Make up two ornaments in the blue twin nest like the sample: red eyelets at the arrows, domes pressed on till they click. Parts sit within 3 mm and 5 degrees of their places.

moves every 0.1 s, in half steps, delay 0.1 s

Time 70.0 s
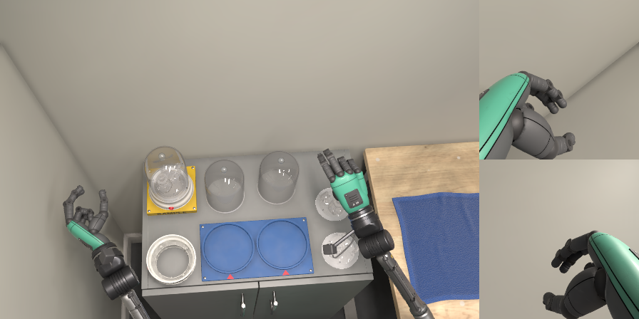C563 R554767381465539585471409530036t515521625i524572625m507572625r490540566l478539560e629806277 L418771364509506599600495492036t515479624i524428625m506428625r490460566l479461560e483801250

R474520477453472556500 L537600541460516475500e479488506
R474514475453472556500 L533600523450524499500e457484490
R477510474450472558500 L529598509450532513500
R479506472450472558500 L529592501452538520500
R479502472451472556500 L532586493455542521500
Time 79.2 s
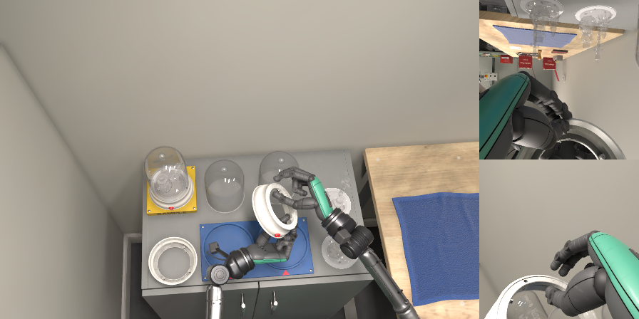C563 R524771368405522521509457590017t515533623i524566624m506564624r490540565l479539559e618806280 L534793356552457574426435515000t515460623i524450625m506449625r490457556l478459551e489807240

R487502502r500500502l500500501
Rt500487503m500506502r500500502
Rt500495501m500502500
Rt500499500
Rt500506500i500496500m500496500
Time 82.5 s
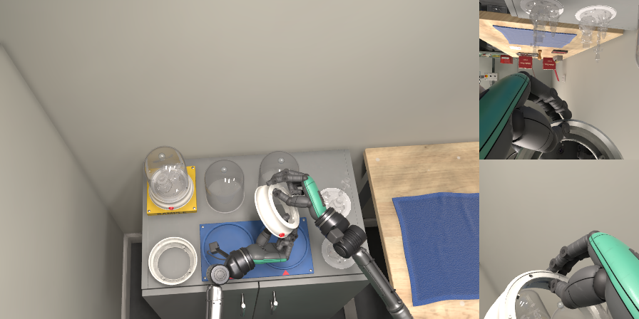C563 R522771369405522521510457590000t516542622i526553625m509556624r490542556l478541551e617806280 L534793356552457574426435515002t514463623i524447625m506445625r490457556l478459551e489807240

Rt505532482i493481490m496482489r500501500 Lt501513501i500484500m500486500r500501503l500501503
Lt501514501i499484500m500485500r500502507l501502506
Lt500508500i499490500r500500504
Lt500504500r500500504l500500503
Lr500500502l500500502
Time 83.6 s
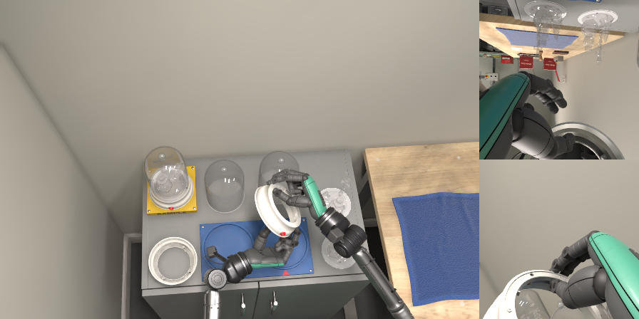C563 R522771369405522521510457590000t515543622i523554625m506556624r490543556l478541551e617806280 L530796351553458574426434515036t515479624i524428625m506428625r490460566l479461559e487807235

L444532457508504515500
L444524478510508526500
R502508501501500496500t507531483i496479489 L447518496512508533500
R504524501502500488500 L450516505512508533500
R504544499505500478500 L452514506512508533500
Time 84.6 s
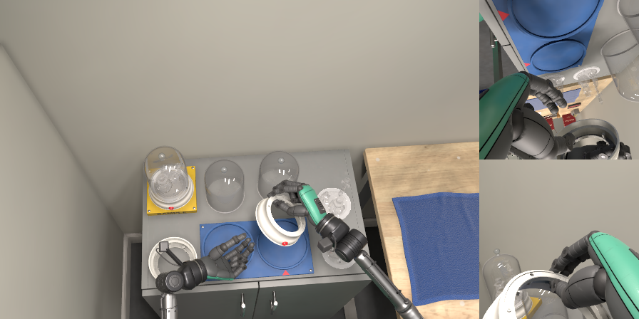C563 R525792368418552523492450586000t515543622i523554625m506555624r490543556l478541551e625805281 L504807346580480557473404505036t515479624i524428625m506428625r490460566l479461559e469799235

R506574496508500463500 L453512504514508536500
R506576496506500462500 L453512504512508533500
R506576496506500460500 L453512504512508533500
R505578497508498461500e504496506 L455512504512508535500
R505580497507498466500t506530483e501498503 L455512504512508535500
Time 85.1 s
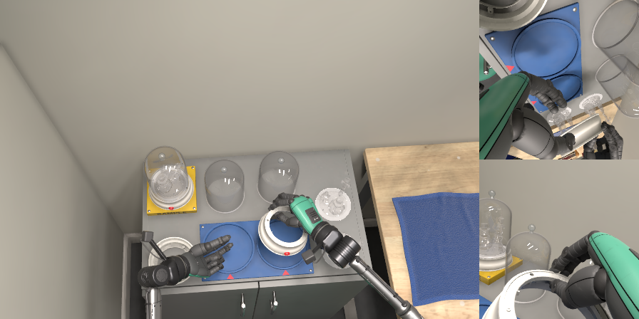C563 R527814367440575527474450583000t515542622i523554625m506555624r490543556l478541551e627805281 L492811346587501549504400494036t515479624i524428625m506428625r490460566l479461559e462793237

R504580499505500477500e494504494 L455512504514508534500
R501572496502500486500e489508488 L455514502514508534500
R501556498e491506489 L455512502514508536500
R500534500501500498500e494504494 L455510504512508535500
R500514500e497502497 L455512504512508533500
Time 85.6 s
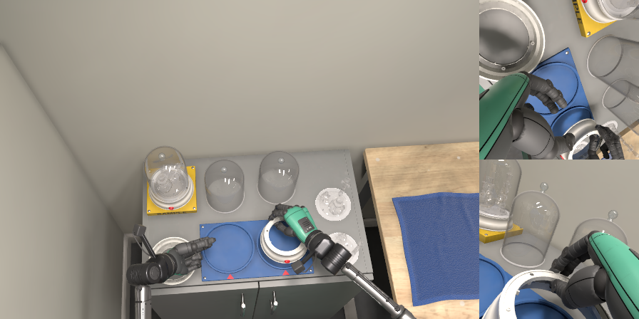C563 R528830367449581529468451581000t515543622i523554625m506555624r490543556l478541551e625806279 L480815347587523543534408481036t515479624i524428625m506428625r490460566l479461559e457789237

Re498500499 L455514502512508533500
L455512502514508534500
L456512501514508536500
L456512501514508536500
Rt505529484 L457512503512508533500
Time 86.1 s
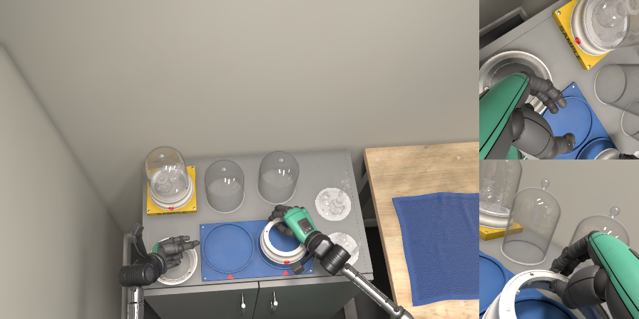C563 R528831367449581529468451581000t515543622i523554625m506555624r490543556l478541551e625806279 L468819347581542540556423468036t515479624i524428625m506428625r490460566l479461559e455786235

L457512503512508533500
L457514503512508533500
L458514501514508534500
L458514501514508534500
L458512501514508536500
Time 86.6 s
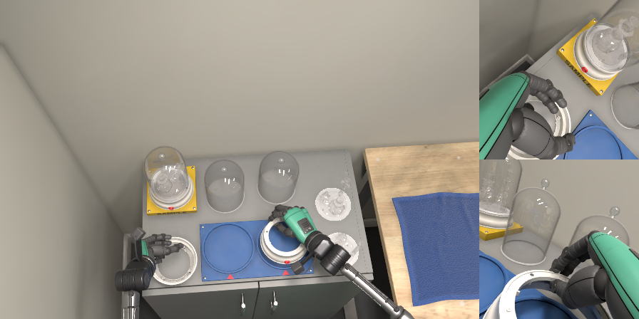C563 R528831367449581529468451581000t515543622i523554625m506555624r490543556l478541551e625806279 L455824348567562540574451454036t515479624i524428625m506428625r490460566l479461559e452784232

L458512501514508536500
L458514501514508534500
L460514502513508531500
L464512501510506528500
L472510502507504523500
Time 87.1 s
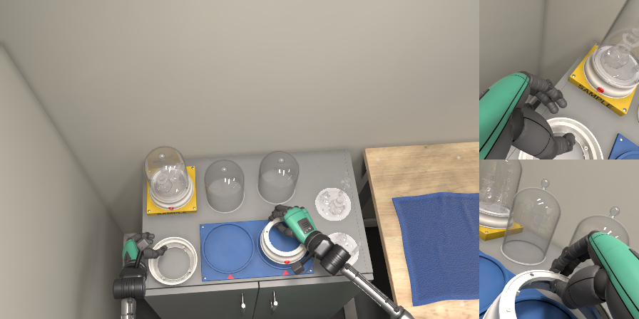C563 R528831367449581529468451581000t515543622i523554625m506555624r490543556l478541551e625806279 L444828348550575543580479444036t515479624i524428625m506428625r490460566l479461559e451783229

L481506500506502514500
L489502501504502508500
hold
hold
Rt505529485i495478488m499482489
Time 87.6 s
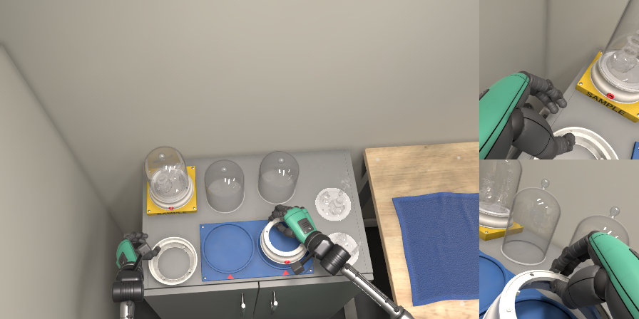C563 R528831367449581529468451581000t515543622i523554625m506555624r490543556l478541551e625806279 L441829349545578544580487442036t515479624i524428625m506428625r490460566l479461559e451783228

hold
R500502500502500501500
R498508499506500500500
R498514499513500500500
R497520501515500499500
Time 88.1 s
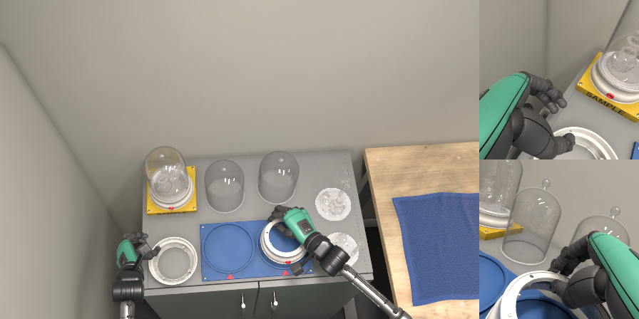C563 R528832367449580533468447579000t515542622i524553625m506555624r490543556l478541551e624807277 L441829349545578544580487442036t515479624i524428625m506428625r490460566l479461559e451783228

R500524500513500500500
R501524498506500500500
R501518498
hold
R500502500
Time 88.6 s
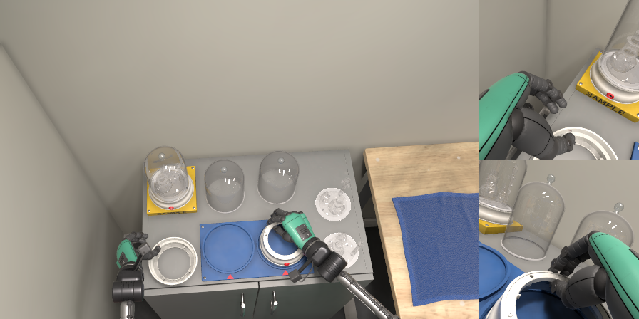C563 R528837367450578537468443576000t515542622i524553625m506555624r490543556l478541551e621808274 L441829349545577544580487442036t515479624i524428625m506428625r490460566l479461559e451783228

hold
hold
R500502500498504499500
R499508502498506499500
R500512500497504501500
R500512500
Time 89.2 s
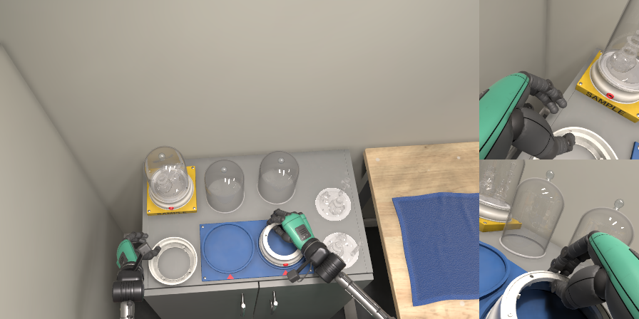C563 R528839367450578537470444577000t515542622i524553625m506555624r490543556l478541551e619808272 L441829349545577544580487442036t515479624i524428625m506428625r490460566l479461559e451783228

R500510500
R500504500
hold
hold
Rt503515494i496488495m500490495 L501504498500494500500t500495500i500504500m500505500
Rt500499500i500499500m500499500 L499510496500488500500
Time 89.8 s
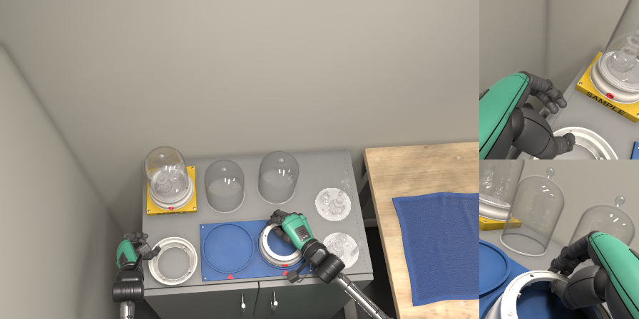C563 R527839367450578537470444577000t515542622i524554625m506555624r490543556l478541551e618809272 L441829349545577545580487442036t515479624i524428625m506428625r490460566l479461559e451783228

Ri500501500m500501500 L501516492500480500500t500496500i500504500m500505500
Rt500499500i501501500m499501500 L499520489500472500500t500497500m500502500
Rt500499500i500501499m500502499 L500522487500468500500t501484496i499508498m500507497r500500498l500500499
Rt500497500i500502499m500502499 L500526487500466500500t500497499i500502499m500502499r501500500l500500501e530530493
Rt500489501i500509500m500509500r500499502l500499501 L501530490500470500500t501486496i499507499m500507498r500500498l500500499
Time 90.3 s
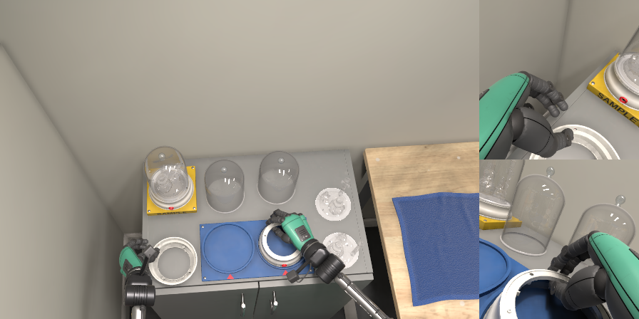C563 R528840367450578537470444577002t515540623i525557625m506558625r490543556l478541551e618809272 L440833347535577552590487458020t515469623i523435625m506435624r490460565l479461559e455788226

Rt500481501i499516500m500514501r500498506l501498505 L502532494500478500500t499508502i500497501m500496502r500500501l500500501
Rt500485501i499513500m500511501l500499504 L503532499500488500500
L501528503
Rr500500502l500500502 L501516503
Rr500500502
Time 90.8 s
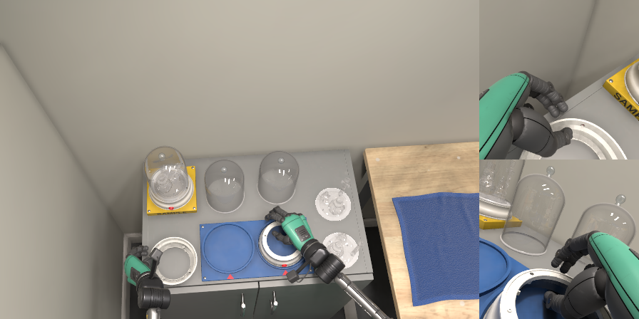C563 R528840367450578537470444577035t515522624i524572625m506572625r490541562l478540556e618809272 L440842346526577558596487474023t515472624i523434625m506434625r490460566l478461560e462794227

Rr500500502
Rr500500502l501500502
Rr500500502 Lt500497500i500501500m500503500
Lt500495500i500503500m500505500
Rl500500501 Lt500495500m500505500
Lt500496500i500503500m500505500
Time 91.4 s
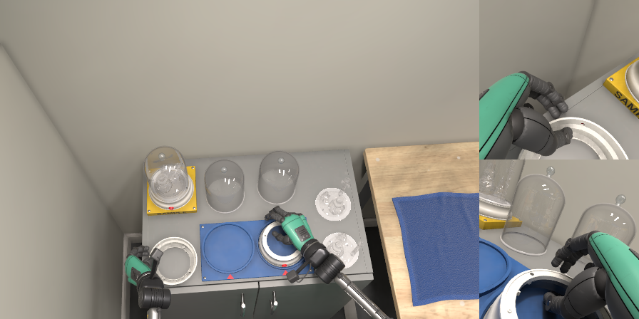C563 R528840367450578537470444577036t515521624i524573625m506572625r490541566l479540559e618808272 L440842346526577558596487474016t515469624i523436625m506438625r490460566l478461560e462794227

Lt500496500i500503500m500505500
Lt500496500i500503501m500505500
Lt500496500i500503500m500505500
Lt500496500i500505500m500505500
Lt500496500i500505500m500506500
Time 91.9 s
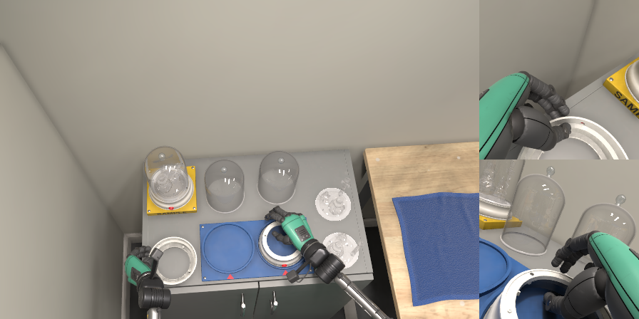C563 R528840367450578537470444577036t515521624i524573625m506572625r490541566l478540559e618808272 L440842346526577558596487474006t515464624i523441625m506445626r490460566l478461560e462794227

Lt500496500i500505500
Lt500501500i500505500m500500499
Lt500498499i500502500m500503499
Lt501483493i499506497m499510495r500500499l501500498
Lt504468485i497513493m498517491r500500497
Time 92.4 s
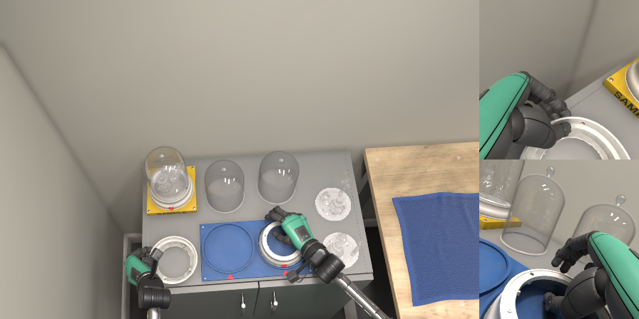C563 R528840367450578537470444577036t515521624i524573625m506572625r490541566l478540559e618808272 L440842346526577558596487474000t515462624i523447626m507448626r490460566l478461560e462794227

R503496499 L500498500t505460478i496517491m497520487l501500497
R509476492 L500482500t505462478r500500497
R516456488498500499500 L500462500t504465481i496515492m498519488r500500497l501500497
R524440485491500501500 L505442497502502501500t503473487i497512495m498515491r500500497
R526434483484498505500 L515432499504504501500i496510495r500500497l500500498
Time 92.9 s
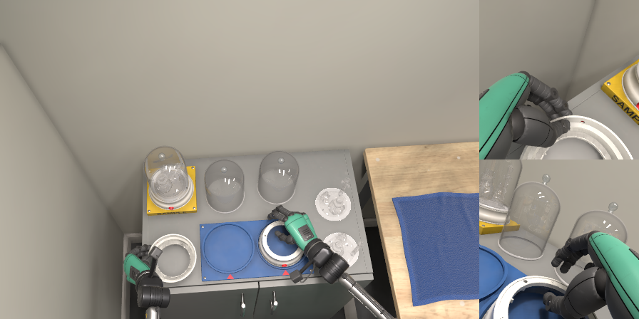C563 R530834366450579536470445578036t515521624i524573625m506572625r490541566l478540559e621808271 L440837346526577558596487474000t516459624i527450624m506449626r490460561l479461555e461793227

R521444486475496507500 L534432498509510505500r500499497l500500498e483486482
R516458490466494508500 L551438498514516509500i496511495l500500498
R512468495462494509500 L563442499515520511500t504471486i496512494m498516490r500499498l500499498
R511474499463494509500e528472549 L570442499517520512500t504468483i496514493m498518489
R509478499463496509500e522472543 L571444500520522511500t505465480i496517492m498520488r499499499l500499499
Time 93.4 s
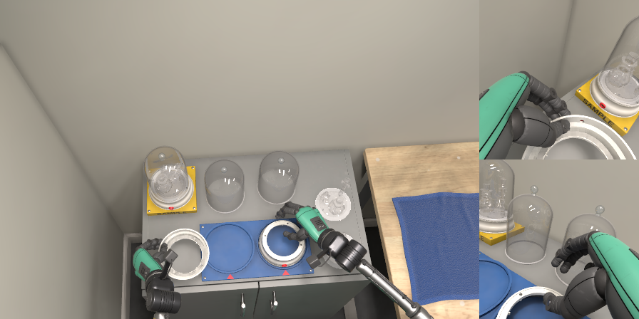C563 R535822362444582510470468590036t515521624i524573625m506572625r490541566l478540559e634802282 L454818346528572563592499460000t515459624i523448624m507449626r490459557l479460552e458791221

R509478499463496511500e518476537 L570444497520522511500t505463478i496517491m497520486r499499499l500499499
R509476499463494511500e511478533 L570444499520522511500
R511478499462494509500 L570444499520522511500m498521486r500499499l500499499
R509478499462494509500 L571444500520522511500
R509480497463496509500 L570444499520520511500
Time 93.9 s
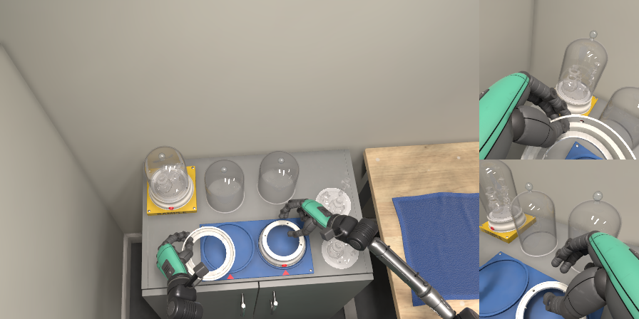C563 R537817360438576483468495595036t515521624i524573625m506572625r490541566l478540559e637798289 L471805346534565568583515445000t515459624i523448624m506449625r490458556l478458551e459791217

R509478497463496509500 L570444499520520511500e501500498
R509478497463494509500 L570444499520522511500e497498503
R509480499463494509500 L570444499519522512500e498500506
R508482496463496509500 L570444499519522512500e501502511
R509480497463496509500 L570444499520522511500e500502515
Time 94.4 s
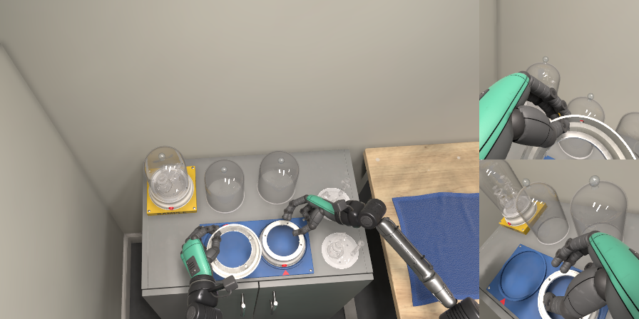C563 R539810359433559455463526589036t515521624i524573625m506572625r490541566l478540559e635794296 L491788346541556572567535434000t515459624i523448624m506449625r490458556l478458551e459792218

R509482497463494509500 L570446499520522511500t505466481i496516492m498519488r500499500e501502517
R508482496463494511500 L570444499520522511500t503473487i497512495m499516491r500499499e499502523
R508480496463496511500 L569444501520522511500t503474488e500500527
R508484494463496509500 L569444501520522511500e498500531
R509482497463494509500 L570442499520520511500e499498535
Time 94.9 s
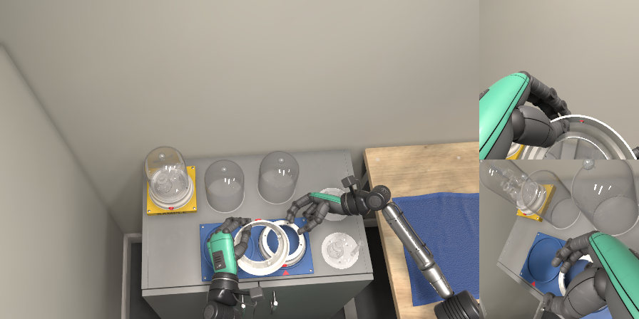C563 R541805357430534437457550575036t515521624i524573625m506572625r490541566l478540559e632792299 L510774347550548572549553431000t515459624i523448625m505449625r490457555l478458551e459792225

R508484496463494509500 L570444499520520511500
R508484494463494509500 L568444499519522512500t503473487i497512494
R508482494463496509500 L567444500519522512500t504471486i497513494m499516490
R508482494463496509500 L567444500520522511500t504468483i497515493m499518489
R508484494463494509500 L569444501520522511500t504469484i497514493m499517489
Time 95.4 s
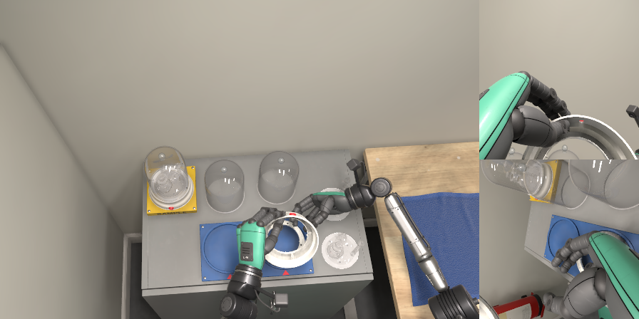C563 R543799355431505427449568553036t515521624i524573625m506572625r490541566l478540559e628791302 L528759347559541569529569434000t516459624i524448625m507449625r490457555l478458551e459791236

R509484492463494509500 L570450499520522511500t504468483
R507484492463494509500 L567480500520520511500t504464480i495516492m497519487
R507484492466496508500 L561514501518518510500t505463478i496518491m498520486
R506486494472496508500 L544542501512514508500
R506490496477496505500 L527554500507510504500m498519487
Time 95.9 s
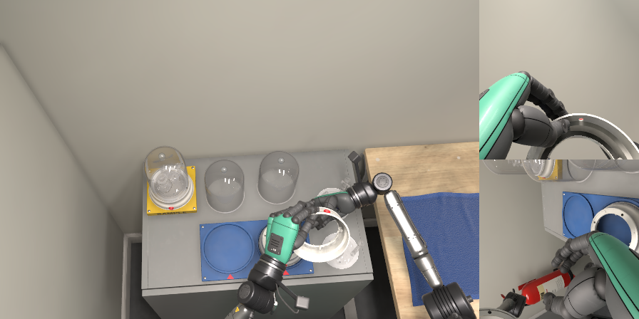C563 R545795353435479427442576530036t515521624i524573625m506572625r490541566l478540559e625790303 L544755347566537565513580442000t516459624i521447625m506450625r490457555l478458551e462791245

R503494497484498503500 L515548500506506502500
R501496498491498503500 L511534499
R501498498 L504516499
Lt503464479
L500500500
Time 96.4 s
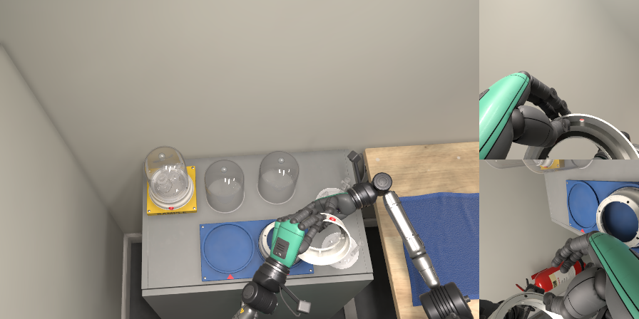C563 R546793353437469429440577520036t515521624i524573625m506572625r490541566l478540559e624790303 L548764347568536564509582444000t516459624i524447625m506450625r490457555l478458551e467796241

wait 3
R501498492497500497500t500504500i500497500m500495500
R502496482492498491500
R501494471487494488500
R501490463484492484500t500502500i500497500
R498488461484494484500t501508499i499497500m500496499r500500499
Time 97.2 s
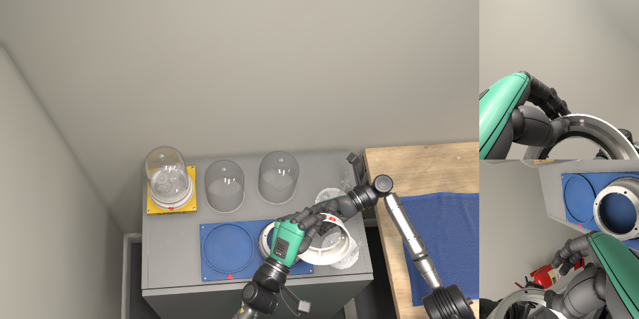C563 R546792350436469429444581516029t515525624i524570625m506567625r490541566l478540559e626791302 L548764347568536564509582444000t516459624i524447625m506450625r490457555l478458551e467796241

R493488462487496488500t500500501i500500501m500500501r500500501
R488490467492496493500t500505499i500498500m500497499r500499500
R483490474t499497500i500499500m500502500r500500501
R481490479t500498500
R485490482
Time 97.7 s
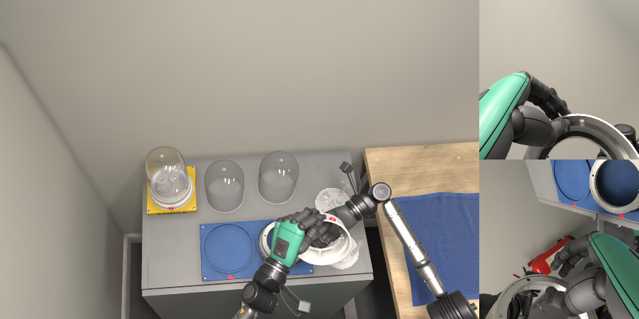C563 R543789340436468430451587506023t515528624i524567625m506566625r490540566l478540559e628794299 L548764347568536564509582444000t516459624i524447625m506450625r490457555l478458551e467796241

R491494489t500499501 Lt502464479
hold
hold
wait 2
R500500500
hold
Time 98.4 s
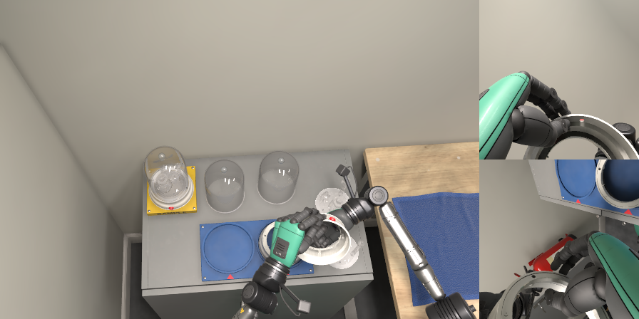C563 R541789338436468430451587506026t515526625i523567625m506567625r490540566l478540559e628794298 L548764347568536564509582444000t516459624i524447625m506450625r490457555l478458551e467796241

R498502499501500498500
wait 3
Rt500506500i500496501m500496501
hold
Rt500506500i500495500m500495500 Lt501464479
Rt500505500i500493500m500494500
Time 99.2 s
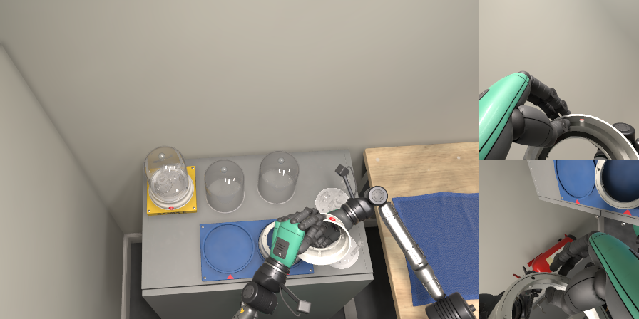C563 R541789338436469430451587506019t515531625i523564626m506564626r490540566l478540559e628794298 L548764347568536564509582444000t516459624i524447625m506450625r490457555l478458551e467796241

Rt500505500i500493500m500494500
Rt500505500i500493500m500494500
Rt500505499i500493499m500494499
Rt500505499m500499499
Rt500502499i500497499m500498499
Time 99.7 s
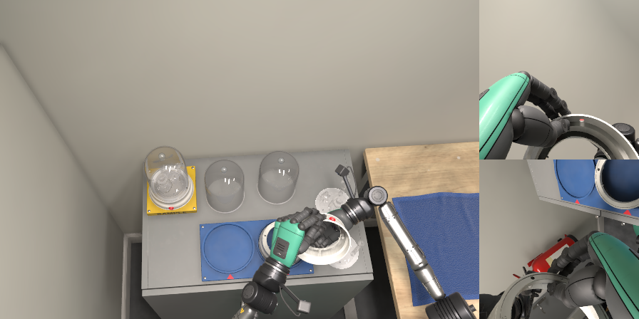C563 R541789338436469430451587506003t515538625i524555626m506557626r490540566l478540559e628794298 L548764347568536564509582444000t516459624i524447625m506450625r490457555l478458551e467796241

Rt501516494i498491496m499492496r500500498l501500499
Rt504530486i496484493m499484492r500500497l500500497
Rt506538478i494479490m499480489r500500497l501500497
Rr500500497
Ri494479489r500500497l501501498
Ri493479489r500500497l500500498 Lt500472486i496514493m499515490
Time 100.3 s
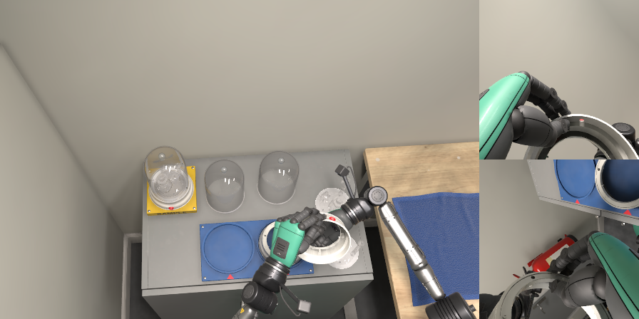C563 R541789338436469430451587506000t515542623i524554626m505555625r490540562l479540556e628794298 L548764347568536564509582444000t516459624i524447625m506450625r490457555l478458551e467796241

Rm499481488r500500497l500500498 Lt499490496i499505498m500505497
Rt507535480r500501497l500500498 Lt500501500i501500500m500499500
Lt501501500i501499500
Rm498481489r500501498l500501498 Lt500501500i501498500m500499500
Lt500501500i500498500m500498500
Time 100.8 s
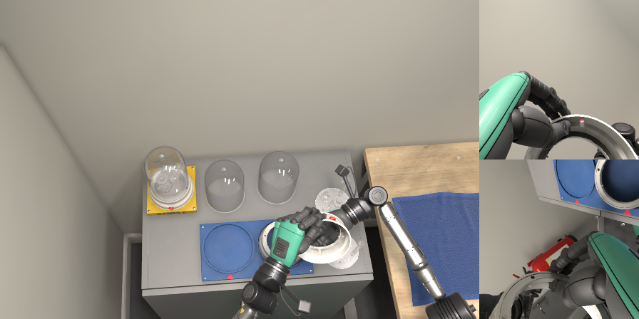C563 R541789338436469430452587506000t515542623i525553626m507555625r490541558l479540553e628794298 L548764347568536564509582444000t516461624i523445625m506447626r490457555l478458551e467796241

Rr500501498l500501498 Lt500505500i501495500m500493500r500501501l500501501
Lt499512500i500489500m500486499r500503503
R500498500 Lt499516500i500485500m500483500r500501505l501502505
Rr499501499 Lr500501504l501501504
Lr500501507l501501506
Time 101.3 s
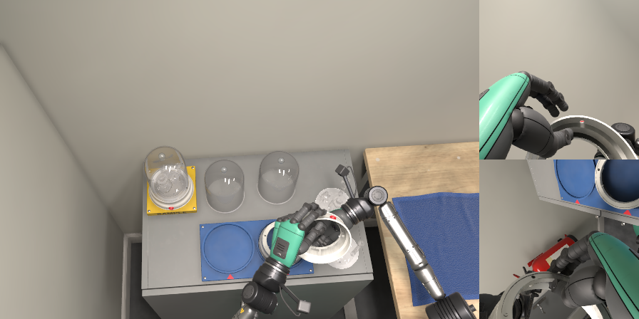C563 R541789338436469430451587506000t515542623i525553626m506555625r490542556l478541551e628794298 L548764347568536564509582444029t515475624i524431625m506431625r490459559l478460554e467796241

Lr500501505
Lr500500504l500501503
hold
L497498497l500500501
L483490486
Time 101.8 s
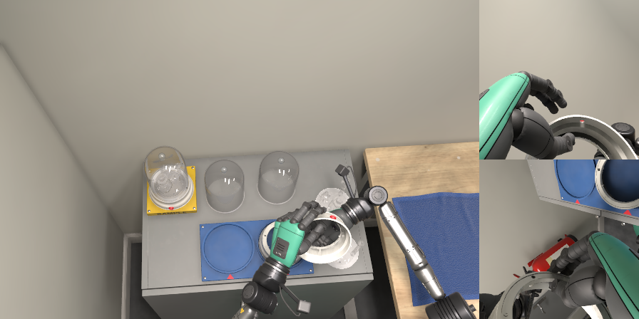C563 R541789338436469430451587506000t515542623i525553626m506555625r490543556l478542551e628794298 L547764347568536564509582444036t515479624i524428625m506428625r490460566l478461559e466795241

L467484473
Ri493478488 L450480459498500499500
L436486456495496496500
L428506475488490490500e474484437
R500500500 L425530499484482484500e496502442
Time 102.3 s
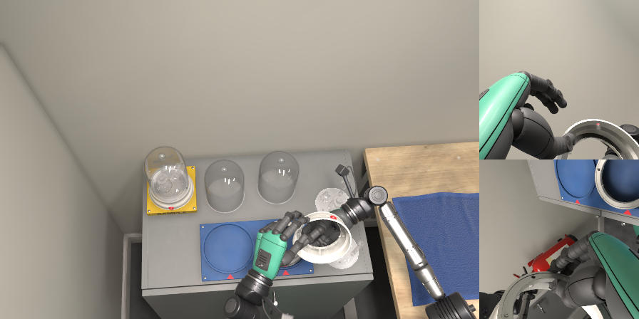C563 R541789338436469430451587506000t515542623i525553625m506555625r490543556l478542551e628794298 L533762339567536565514580441036t515479624i524428625m506428625r490460566l478461560e457790229

R495502503506500500500 L424544514479478481500e511512451
R489506507513500498500 L425550518477478480500
R480508510522500497500 L424550520477478480500
R473510512531500495500 L422550519479476481500
R470512516535502495500 L423548517479476481500
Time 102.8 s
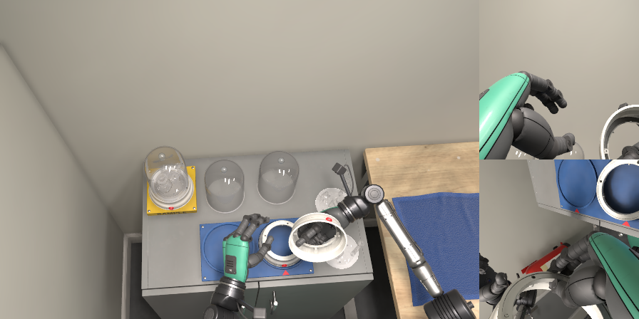C563 R538791340436478426452587516000t515542623i525553625m506555625r490543556l478542551e627793300 L515773342561538569536564433036t515479624i524428625m506428625r490460566l478461560e459792220

R470512516537502495500 L426548516477478480500
R468514515537502495500 L426546516476478482500
R468514515537500495500 L425546518478478483500
R468514515535500495500 L425546518479478481500e499500497
R469514513535502495500 L425548518477478480500e497498503
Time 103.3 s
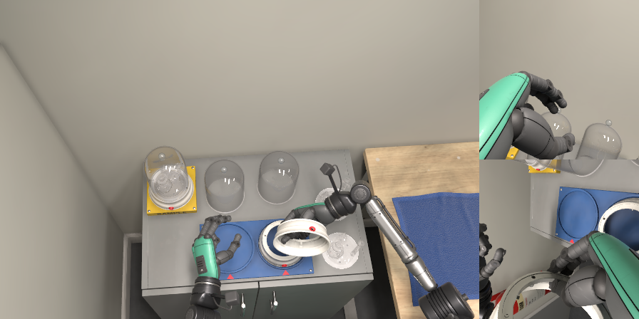C563 R530795344435506424456578544000t515542623i525553625m506555625r490543556l478542551e624791303 L495786347554542573560542432036t515479624i524428625m506428625r490460566l478461560e462794215

R467514512538502493500 L425548518476478482500e496498507
R467514512538502493500t507534480i493477488m499480488 L425546518478478483500e496498511
R468514515537502495500 L425546518478478483500e496498513
R469514513537502495500 L427544517478478483500e495496517
R469514513537502495500 L430542515478478483500e493496521
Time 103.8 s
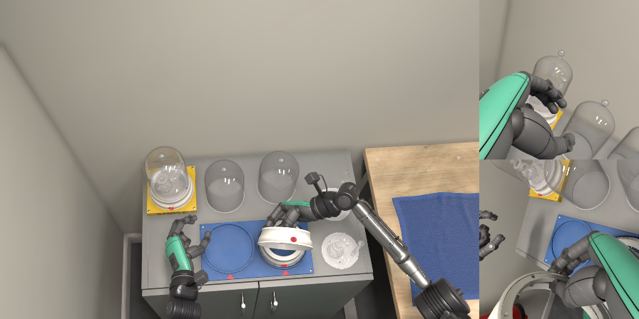C563 R521801348436537432460559570000t515542623i524553625m506555625r490543556l478542551e620789305 L473800352546549574579515441036t515479624i524428625m506428625r490460566l478461560e460793218

R467514512537502495500 L436540515482480484500e493496521
R467516511537502495500 L452530512485486487500e495498517
R467514511535502495500 L468520507490490493500e498498514
R469516511535502495500 L484508503
R469516511537502495500 L496502501498498499500
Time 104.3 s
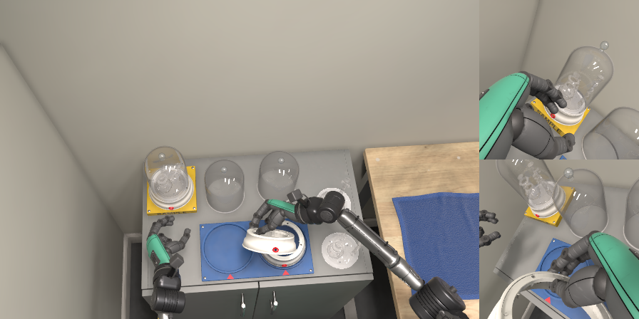C563 R512806352438559449463535586000t515542623i524553625m506555625r490543556l478542551e618789305 L462807354543553574586500450036t515479624i524428625m506428625r490460566l478461560e459792222

R469518511537502495500
R467516511537502495500
R467516511538502493500
R467516511538502493500
R467518511537500495500
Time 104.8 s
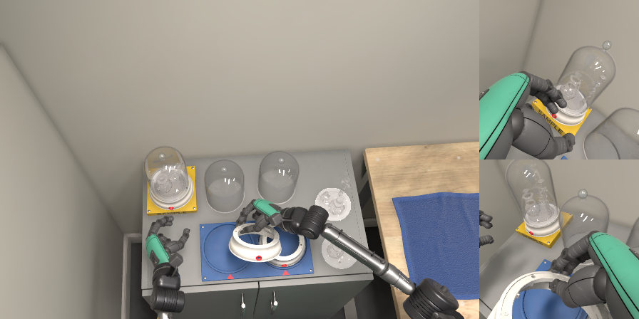C563 R504811356441576473464505593000t515542623i524553625m506555625r490543556l478542551e614790304 L462807354543553573587500450036t515479624i524428625m506428625r490460566l478461560e459792222

R469518511537500495500
R469518511537502495500
R467518511537502495500
R468520509535502495500
R468520509535502495500
